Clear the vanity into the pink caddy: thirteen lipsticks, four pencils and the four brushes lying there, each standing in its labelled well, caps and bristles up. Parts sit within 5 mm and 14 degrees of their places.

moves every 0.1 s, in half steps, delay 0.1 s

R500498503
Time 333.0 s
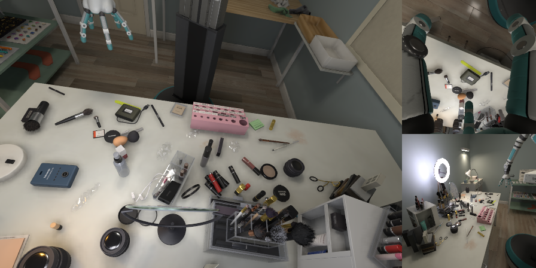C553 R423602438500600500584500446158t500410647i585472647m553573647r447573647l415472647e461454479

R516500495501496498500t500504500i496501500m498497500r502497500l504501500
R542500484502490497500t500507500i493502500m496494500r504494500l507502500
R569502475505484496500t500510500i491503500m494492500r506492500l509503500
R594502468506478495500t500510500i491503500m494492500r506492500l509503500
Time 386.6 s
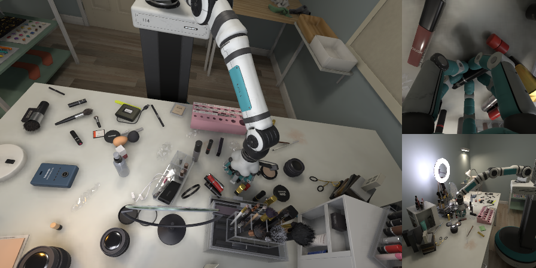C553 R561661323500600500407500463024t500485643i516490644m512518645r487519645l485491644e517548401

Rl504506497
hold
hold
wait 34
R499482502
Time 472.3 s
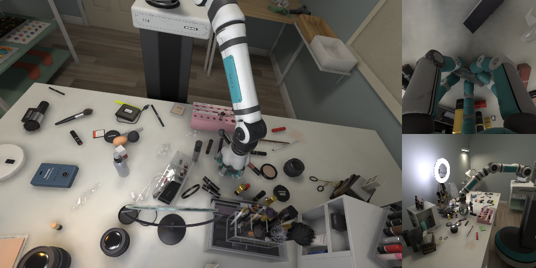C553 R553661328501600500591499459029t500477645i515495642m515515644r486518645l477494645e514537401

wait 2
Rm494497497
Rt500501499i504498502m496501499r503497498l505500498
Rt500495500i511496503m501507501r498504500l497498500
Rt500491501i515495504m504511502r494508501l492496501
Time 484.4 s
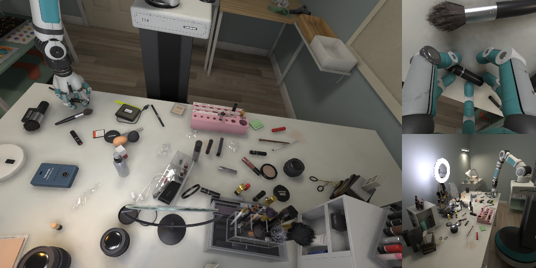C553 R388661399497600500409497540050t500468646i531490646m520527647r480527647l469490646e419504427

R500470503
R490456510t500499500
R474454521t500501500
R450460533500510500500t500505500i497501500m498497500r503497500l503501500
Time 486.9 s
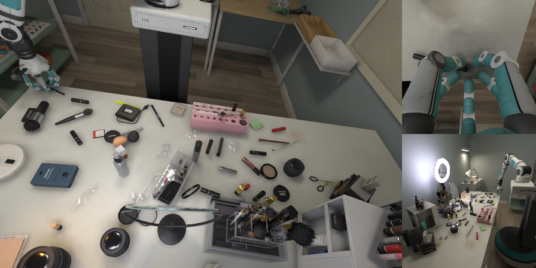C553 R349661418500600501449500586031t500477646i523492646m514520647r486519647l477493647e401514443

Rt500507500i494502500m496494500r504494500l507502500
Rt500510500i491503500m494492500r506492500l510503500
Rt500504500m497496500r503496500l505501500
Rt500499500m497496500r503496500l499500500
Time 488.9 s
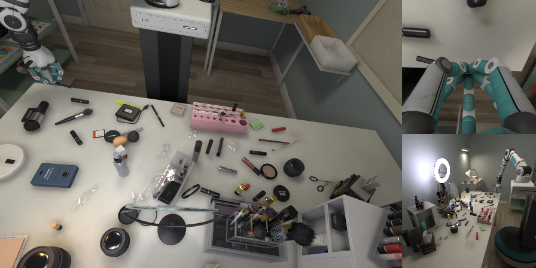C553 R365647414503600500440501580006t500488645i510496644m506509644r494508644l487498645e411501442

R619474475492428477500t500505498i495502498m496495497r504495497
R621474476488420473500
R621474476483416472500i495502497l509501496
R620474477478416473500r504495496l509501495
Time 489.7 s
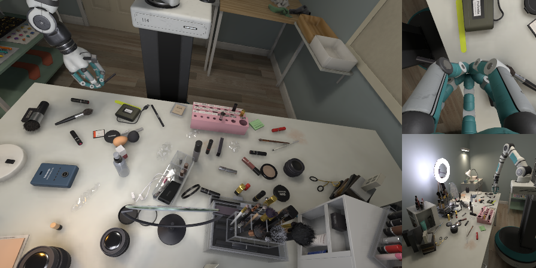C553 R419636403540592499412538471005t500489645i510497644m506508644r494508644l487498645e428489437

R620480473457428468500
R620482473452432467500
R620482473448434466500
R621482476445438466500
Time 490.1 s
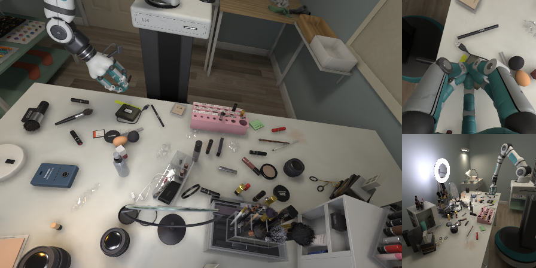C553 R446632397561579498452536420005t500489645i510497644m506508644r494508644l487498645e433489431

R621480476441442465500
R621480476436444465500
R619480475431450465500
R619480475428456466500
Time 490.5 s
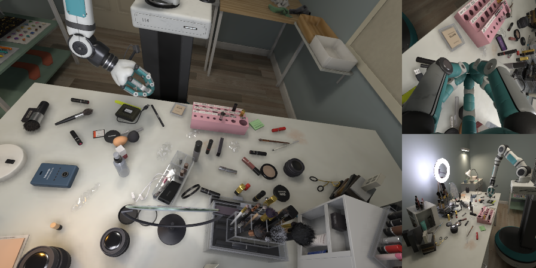C553 R473627391580560499498500400005t500489645i510497644m506508644r494508644l487498645e439492423

R621480476425460466500
R620480477421466468500
R620480477423474472500
R616482479431480475500
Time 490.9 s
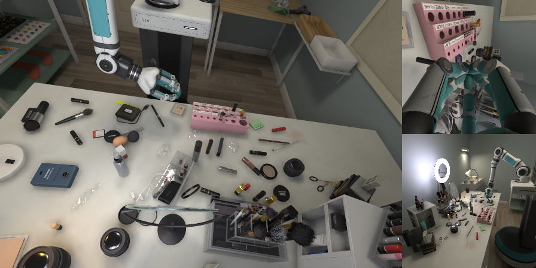C553 R501622386592538496519445419005t500489645i510497644m506508644r494508644l487498645e448499412

R599492482455488484500
R576502485480498493500
R546512489
R518520496
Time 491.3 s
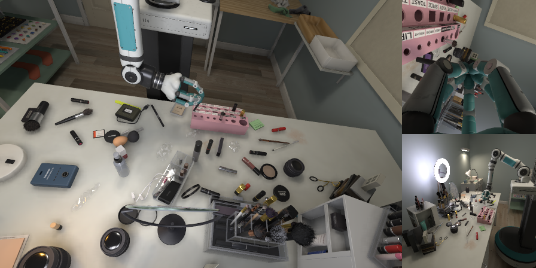C553 R521621382596528494518423438005t500489645i510497644m506508644r494508644l487498645e462503405

R503514500498500499500
hold
hold
hold
hold
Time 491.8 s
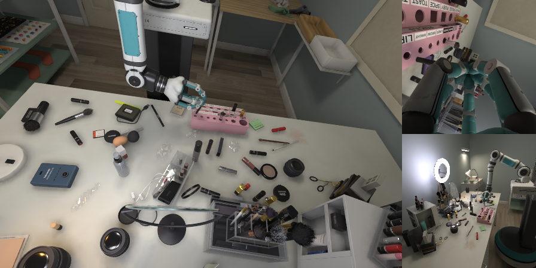C553 R522624382596527494518423439005t500489645i510497644m506508644r494508644l487498645e464506403

hold
R497498500
hold
R496498502
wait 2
R499506502502500501500
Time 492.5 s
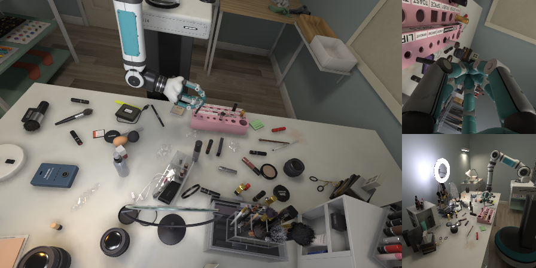C553 R522623382596527494518423439005t500489645i510497644m506508644r494508644l487498645e463506403

R499514504503500500500
R499514504
R499512502
R499510502
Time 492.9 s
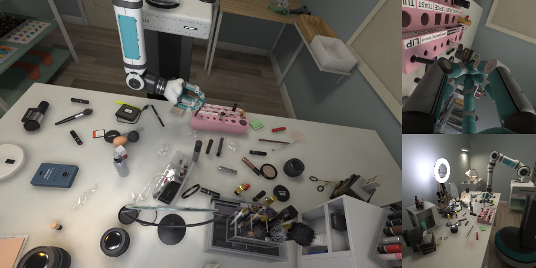C553 R522626382596527494518424438005t500489645i510497644m506508644r494508644l487498645e463509402

R499508502
R498510503
R496512502
R496508502
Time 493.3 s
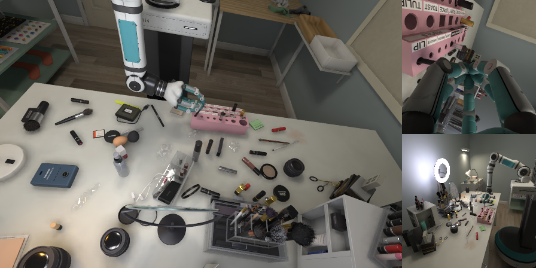C553 R522629382596527494518424438005t500489645i510497644m506508644r494508644l487498645e463511400

hold
hold
R499498502
hold
R493502502
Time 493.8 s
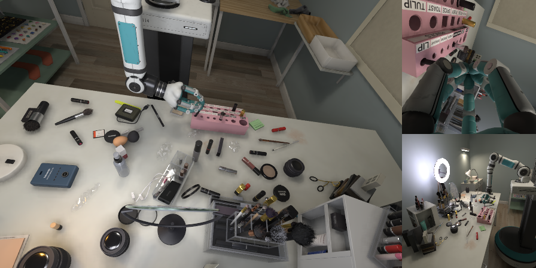C553 R521630382596527494518424438005t500489645i510497644m506508644r494508644l487498645e463512400

R486506502
R483512502
R483516502t500505498i495502497m496495497
R486520502t500503498i498501498m498497498r502497498l506500497
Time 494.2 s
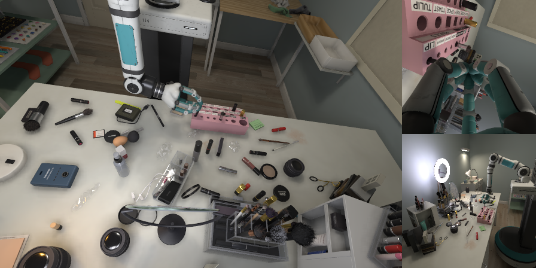C553 R519632382596527494518424438005t500489645i510497644m506508644r494508644l487498645e461514399

R490524503
R495516504t500503498
Ri497501499
Rt500504499i496502499m497496498r502496498l507500497
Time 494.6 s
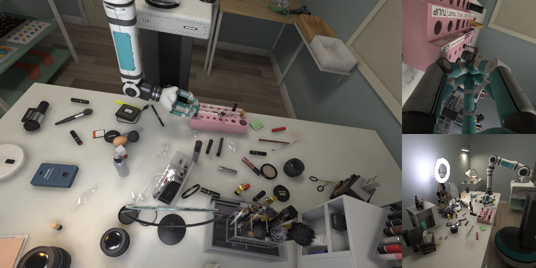C553 R517636382596527494518424438005t500488645i510496644m506509644r495509644l487498645e459518398

Rt500504498i495502497m497495497r502495497l508500496
Rt500505498l509500496
Rt500501499i499500499m500498499r500498499l505499497
Rt500495500i506498501m504504501r495504501l498497499
Rt500491501i510497503m507508502r492509503l493495501
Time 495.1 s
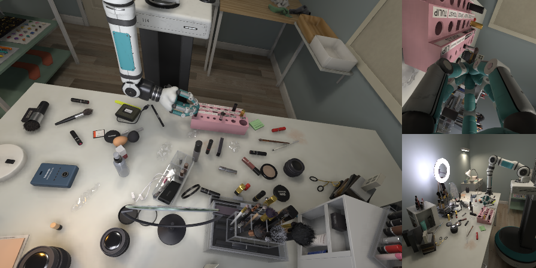C553 R517636383596527494518424438004t500489645i510497644m505509644r496508644l487499645e459518398

Rt500491501
Rt500494501
Rt500498501m502502501
hold
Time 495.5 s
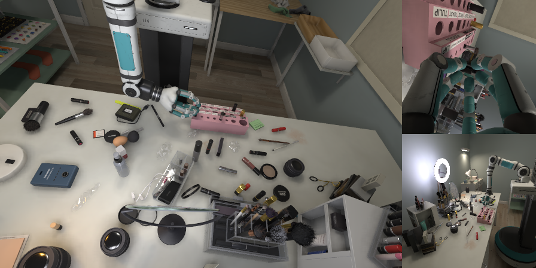C553 R517636382596527494518424438024t500479646i519494646m511516646r489516646l481494646e459518398

hold
hold
hold
hold
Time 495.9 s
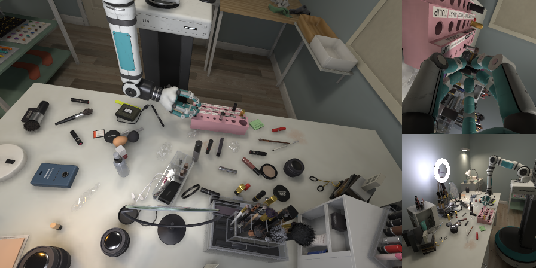C553 R517636382596527494518424438026t500479647i519494647m512517647r488517647l480494646e459518398

R480486500
R459472494
R446470475
R442474451499498504500t500499500i502499500m501501500r499501500l498499500
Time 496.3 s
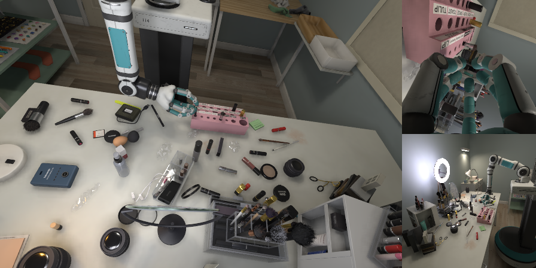C553 R513633382596527494518424438026t500479647i519494647m512517647r488517647l480494646e456516399

R433482427491484526500t500496500i505498500m503504500r497504500l495498500
R425488411480472550500
R423486402473472562500i503499500l497499500
R425480401468476566500r499501500
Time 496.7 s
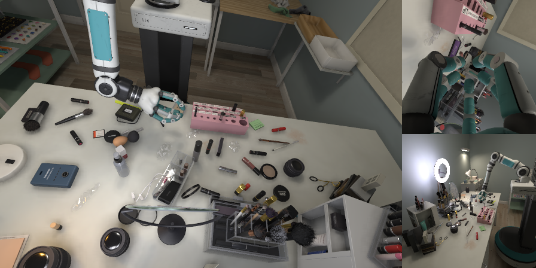C553 R496630364586550503545426450033t500475647i523492647m515520646r486520647l476492646e454505406

R429468404465482559500
R438460413468486549500
R455464434475492536500
R471472456482496524500
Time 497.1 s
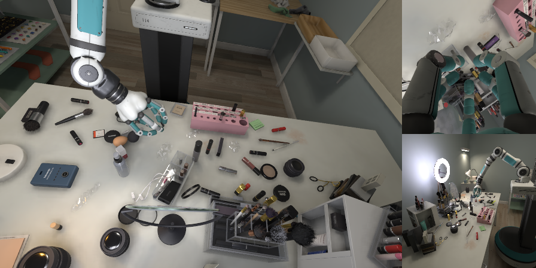C553 R482625345562578498575440472035t500475647i524492647m515521647r485521647l476492646e457497410

R485484476490498513500
hold
hold
hold
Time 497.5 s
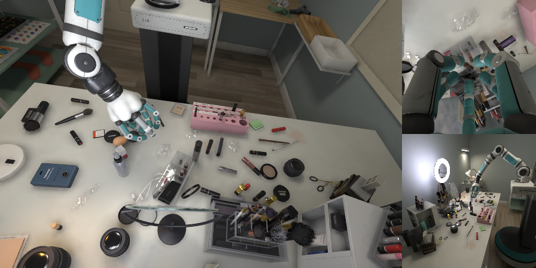C553 R478621338553585492582447478035t500475647i524492647m515521647r485521647l476492646e459495412

hold
hold
R499500504
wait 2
R500498503
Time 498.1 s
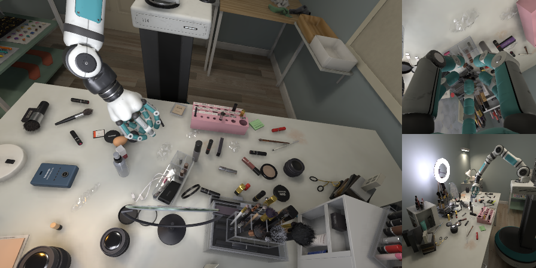C553 R478622339553585492582447478035t500475647i524492647m515521647r485521647l476492646e459495412

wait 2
B500502500
B499506500
B499513500
B499520500
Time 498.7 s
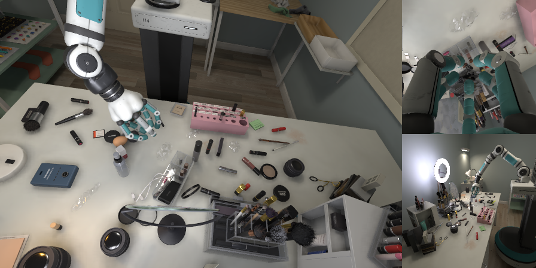C553 R479622339553585492582447478035t500475647i524492647m515521647r485521647l476492646e460495413

B498527500
B497534499
B496539499
B496544500
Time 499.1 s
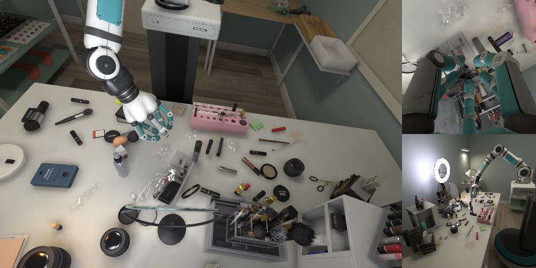C553 R490622339553584492582447478035t500475647i524492647m515521647r485521647l476492646e472495413

B496549500
B496554499
B495557499
B495560499
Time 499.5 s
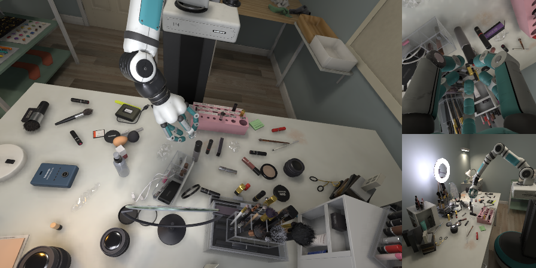C553 R511622340553585492582447478035t500475647i524492647m515521647r485521647l476492646e493495414

B495563500
B495565500
B494566499
B494566499
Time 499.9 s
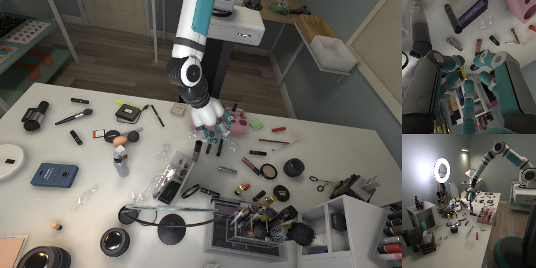C553 R539622341553585492582447477035t500475647i524492647m515521647r485521647l476492646e521495415

B495566499
B495565499
B495563499
B495560500
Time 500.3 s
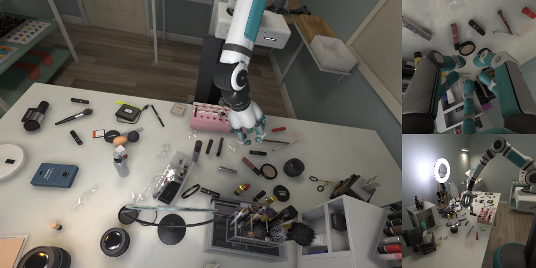C553 R568622342553585492582447477035t500475647i524492647m515521647r485521647l476492646e550495416

B495557500
B495553499
B496549499
B497544500
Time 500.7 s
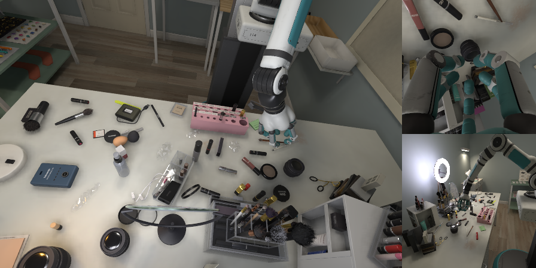C553 R594622343553585492582447477035t500475647i524492647m515521647r485521647l476492646e576495416

B497538500
B497532499
B498526499
B498520500
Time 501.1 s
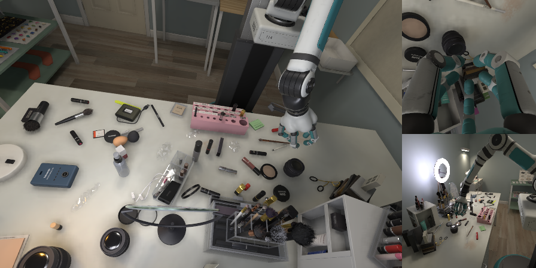C553 R611622343552585492582447477035t500475647i524492647m515521647r485521647l476492646e593495417

B499513500
B499506500
hold
hold
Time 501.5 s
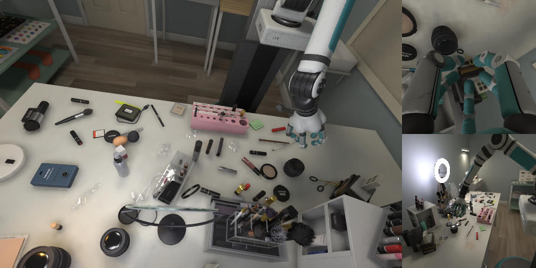C553 R617622343552585492582447477035t500475647i524492647m515521647r485521647l476492646e599495417

hold
hold
hold
hold
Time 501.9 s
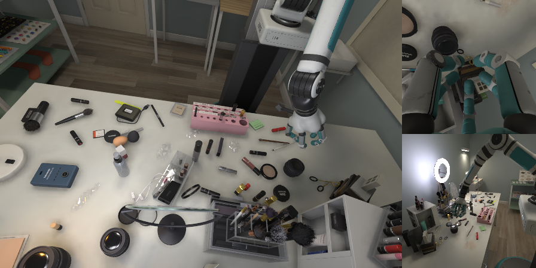C553 R617622343553585492582447477035t500475647i524492647m515521647r485521647l476492646e599495417

hold
R487500478496490509500
R471504448490478520500
R457514425484472531500
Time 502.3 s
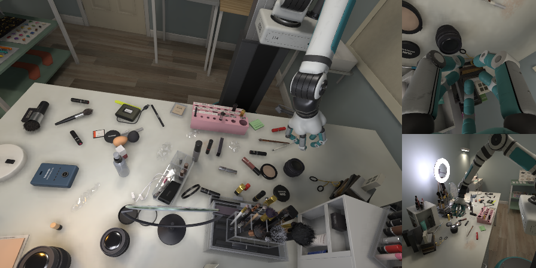C553 R615622340549587492585451483035t500475647i524492647m515521647r485521647l476492646e600495416

R445524411481468538500
R438532403479466542500
R437536400476468542500
R439534401476470542500
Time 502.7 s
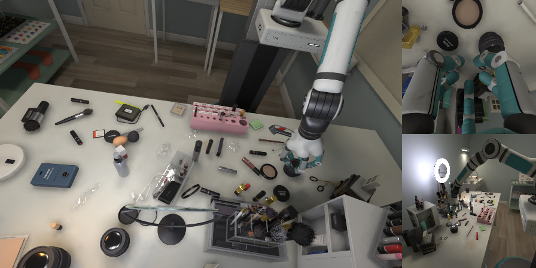C553 R602629319525596489597476511035t500475647i524492647m515521647r485521647l476492646e601506408

R444528408476474539500
R460520427480480530500
R476512449486484522500
R486504475492492514500
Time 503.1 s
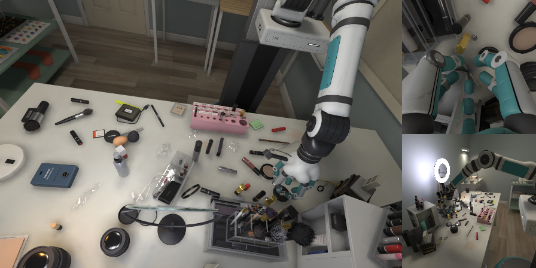C553 R592635300504597477595504530035t500475647i524492647m515521647r485521647l476492646e602519401

R495500494496498505500
hold
hold
hold
hold
